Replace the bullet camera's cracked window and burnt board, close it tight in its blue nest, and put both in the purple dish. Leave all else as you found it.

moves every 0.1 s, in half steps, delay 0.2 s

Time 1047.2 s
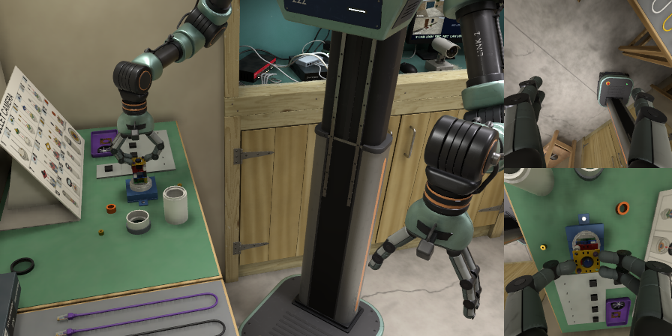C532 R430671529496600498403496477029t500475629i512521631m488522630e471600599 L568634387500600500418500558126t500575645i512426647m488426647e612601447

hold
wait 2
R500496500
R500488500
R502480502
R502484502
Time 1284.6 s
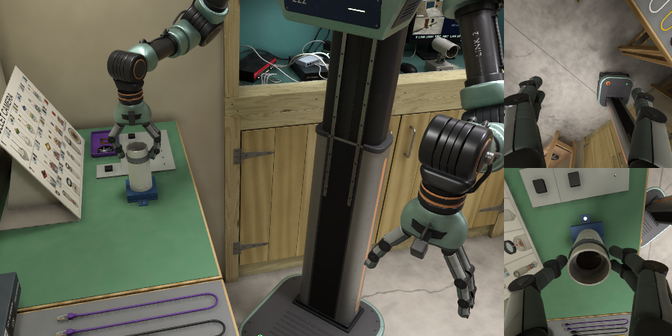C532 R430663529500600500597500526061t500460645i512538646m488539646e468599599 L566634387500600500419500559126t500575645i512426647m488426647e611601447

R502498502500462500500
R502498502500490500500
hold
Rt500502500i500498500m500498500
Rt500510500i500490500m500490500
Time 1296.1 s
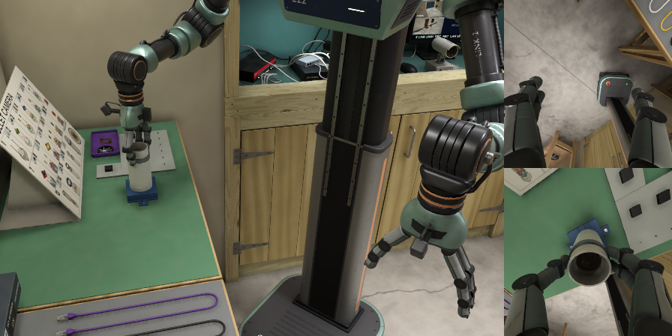C532 R430664529500600501519499598050t500466645i512533646m488534646e468599598 L566634387500600500419500559126t500575645i512426647m488426647e611601447

R502496502500498500500t500516497i500488498m500487498
Rt500501500i500499500m500499500
Rt500499500i500501500m500501500
R502498500500494500500t500498500i500503500m500503500
R502498500500454500500t500497500i500504500m500503500
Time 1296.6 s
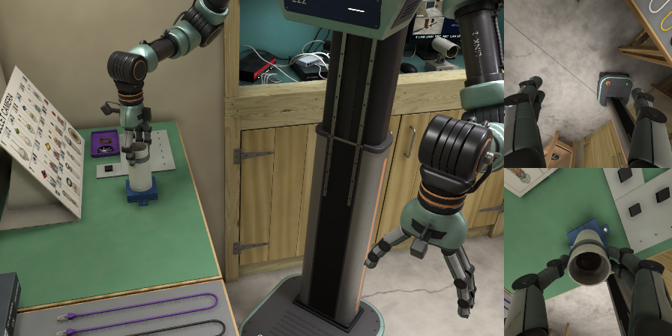C532 R430664529500600501518500598054t500464645i512535647m488536647e468599598 L566634387500600500419500559126t500575645i512426647m488426647e611601447

R504498502500410500500m500503500
R504498502500386500500t500498500m500501500
R502498502500382500500t500498500m500501500
R502498502500382500500i500501500
R502498502500384500500
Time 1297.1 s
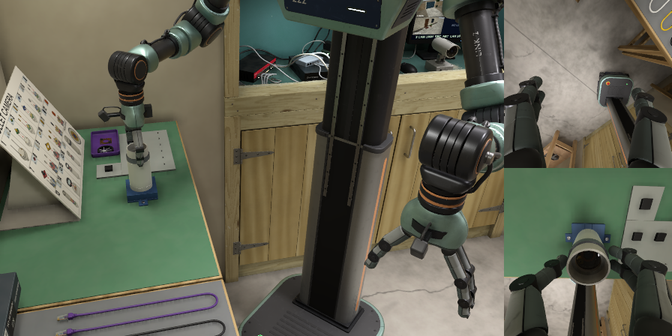C532 R430664529500600501448499585060t500461645i512538647m488539646e468599598 L566634387500600500419500559126t500575645i512426647m488426647e611601447

R502498502500384498500
R502498502500382498500
R502498504500380500500
R502500504500382500500
R502498504500380500500
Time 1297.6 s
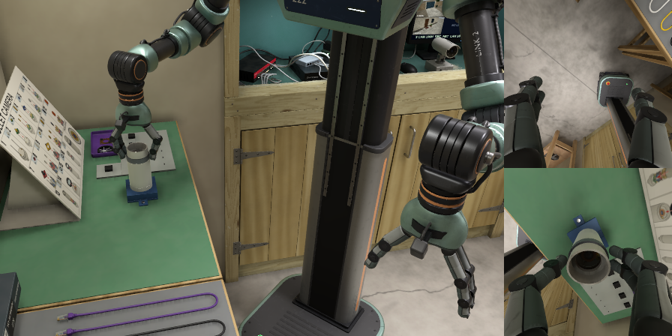C532 R430664529500600500400500498061t500460645i512539647m488539646e468599599 L566634387500600500419500559126t500575645i512426647m488426647e611601447

R502498502500382500500
R500498502500384500500
R500498502500390500500
R500498502500430500500
R502498502500470500500
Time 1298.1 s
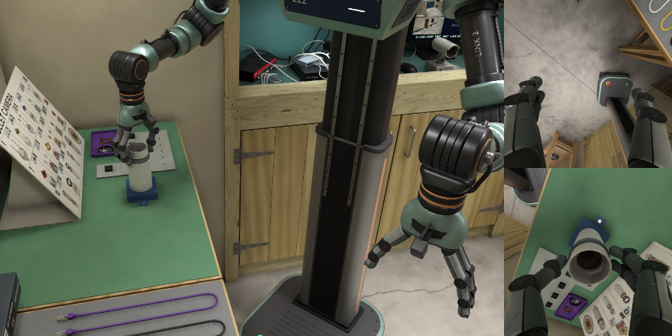C532 R430664529500600500450500413061t500460645i512539647m488539646e468598599 L566634387500600500419500559126t500575645i512426647m488426647e611601447

hold
hold
Rt500504500i500496500m500496500
R502498500500500500500t500507500i500493500m500493500
Rt500507499i500494499m500495499
Rt500515497i500488498m500489498
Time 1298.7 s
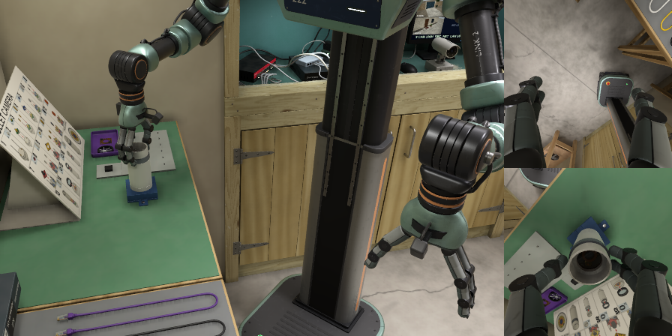C532 R430664529500600500462500407056t500463645i512537647m488536647e468598599 L566634387500600500419500559126t500575645i512426647m488426647e611601447

Rt500524493i500481496m500482496
R502498502t500526493i500480496m500481496
R502498502500508500500t500527492i500477495m500478495
R502498502500544500500t500527492
R502498500500586500500
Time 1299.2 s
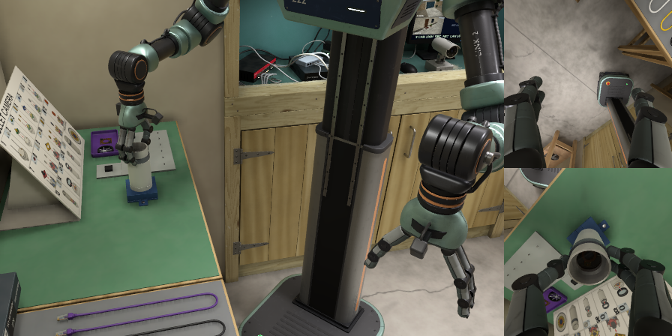C532 R430664529500600500462500407051t500466645i512535646m488534646e468599599 L566634387500600500419500559126t500575645i512426647m488426647e611601447

R502498500500608500500
R502498500500614500500
R502498500500614500500
R502498500500608502500
R502498500500570502500
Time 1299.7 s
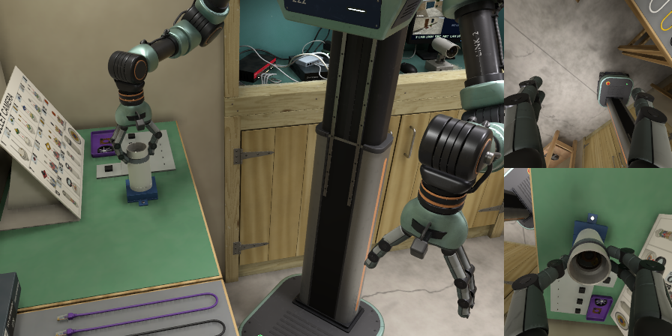C532 R430664529500600501404501473050t500466645i512534646m488534646e468599599 L566634387500600500419500559126t500575645i512426647m488426647e611601447

hold
hold
hold
R502498502500510500500
R502498502500520500500
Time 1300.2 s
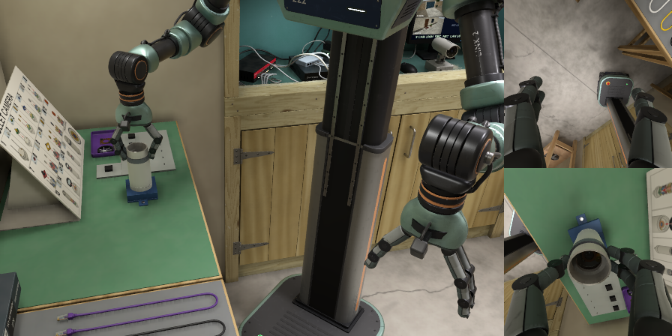C532 R430664529500600501400500503050t500466645i512534646m488534646e468599598 L566634387500600500419500559126t500575645i512426647m488426647e611601447

R502498502500524500500
R500498502500524500500
R502498502500524500500
R502498502500524500500
R502498502500526500500
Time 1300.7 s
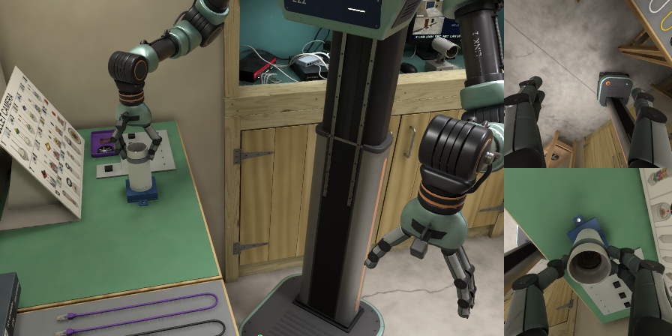C532 R430664529500600501402500522050t500466645i512534646m488534646e468599598 L566634387500600500419500559126t500575645i512426647m488426647e611601447

R500498500500526500500
R500498500500526502500
R502498502500524502500
R502498502500526500500
R500498502500524500500
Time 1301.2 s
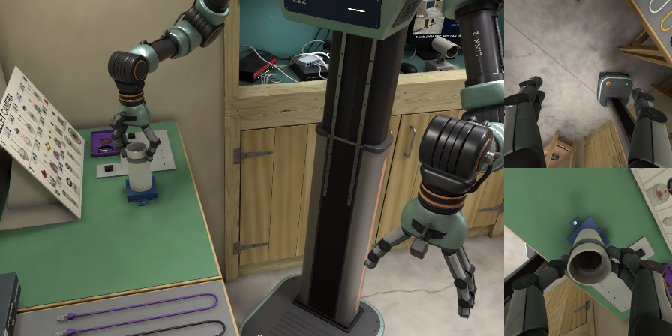C532 R430664529500600501410499543050t500466645i512534647m488534646e469599598 L566634387500600500419500559126t500575645i512426647m488426647e611601447

R500498502500520500500
R502498502500514500500
R502498502500510500500
R500498502500510500500
R500498502500510500500
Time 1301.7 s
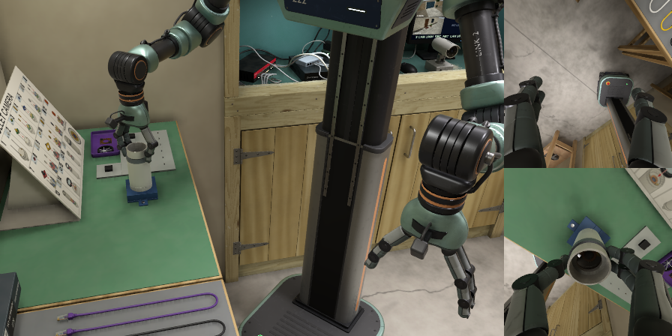C532 R430664529500600501417500555050t500466645i512534647m488534646e468599598 L566634387500600500419500559126t500575645i512426647m488426647e611601447

R502498502500510502500
R502498502500510502500
R502498502500512500500
R502498502500498500500
hold
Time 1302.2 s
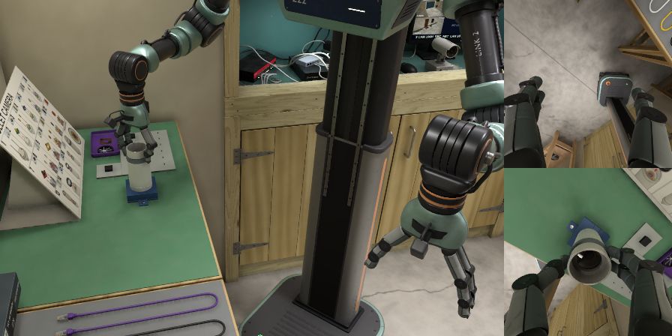C532 R430664529500600501420500560051t500466645i512534647m488534646e468599598 L566634387500600500419500559126t500575645i512426647m488426647e611601447

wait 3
R500498502500502500500t500518495i500485497m500485497
Rt500504500i500496500m500496500
Rt500499500i500501500m500501500
R502496502500504500500t500498500i500503500m500503500
R502480502t500497500i500504500m500504500
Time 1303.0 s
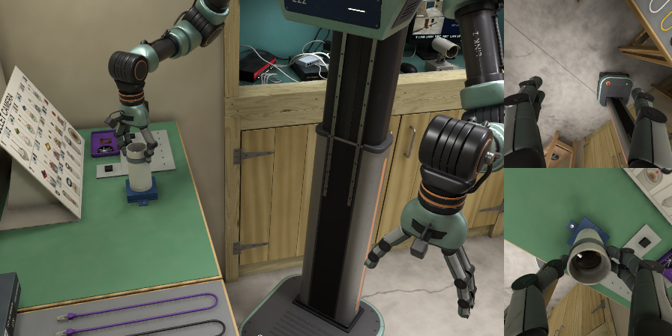C532 R430664529500600501418499558053t500464645i512535647m488535647e468599598 L566634387500600500419500559126t500575645i512426647m488426647e611601447

R502460500t500495500i500505500m500505500
R502448500t500486500i500513500m500513500
R504446502t500484500i500515500m500515500
R512444503500496500500
R524442505500490500500
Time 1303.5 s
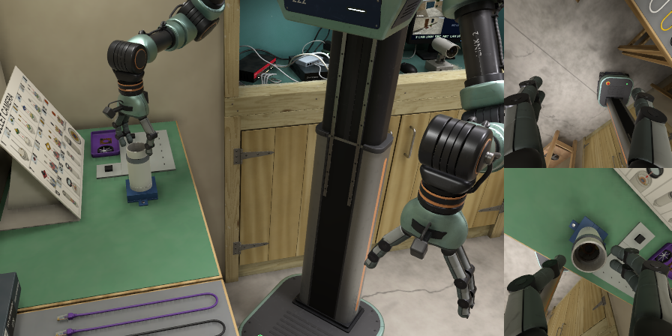C532 R431655529500600501419499559077t500452645i512547647m488547647e463594602 L566634387500600500419500559126t500575645i512426647m488426647e611601447

R550444505500480500500
R572450508500472500500
R586456509500468500500
R586460509500466500500
R572468508500472498500
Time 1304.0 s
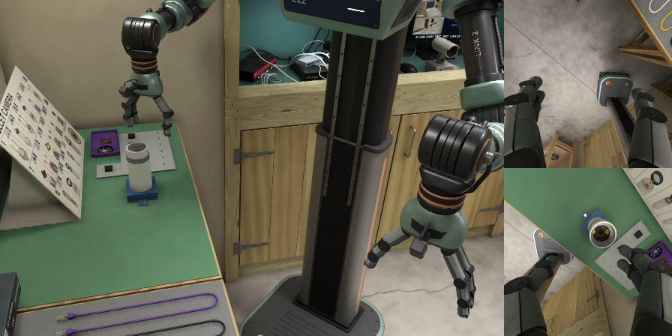C532 R444641530499600501410499543090t500446645i512553647m488553647e459586608 L566634387500600500419500559126t500575645i512426647m488426647e611601447

R552476506500480498500
R528486503500488498500
hold
R502500502500500500500
R500500504
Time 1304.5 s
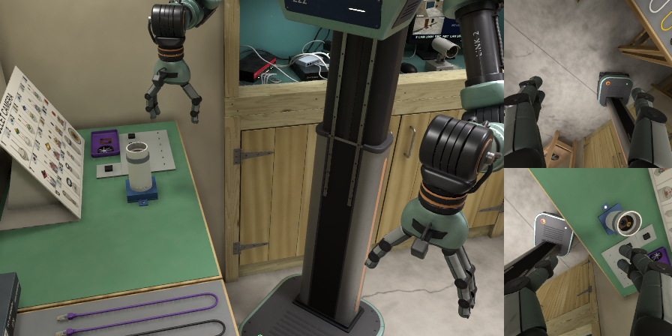C532 R455636531499600500404499527090t500446645i512553647m488553647e464588609 L567634387500600500419500559126t500575645i512426647m488426647e611601447

hold
hold
hold
hold
hold
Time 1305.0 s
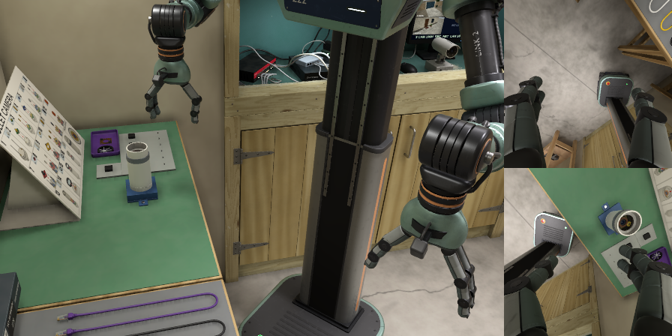C532 R455636531499600500404499528090t500446645i512553647m488553647e463588610 L566634387500600500419500559126t500575645i512426647m488426647e611601447

hold
hold
hold
hold
hold
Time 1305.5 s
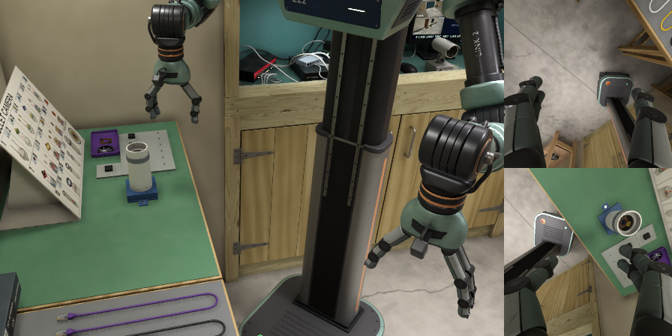C532 R455637531499600500404499528090t500446645i512553647m488553647e463588610 L566634387500600500419500559126t500575645i512426647m488426647e611601447

done
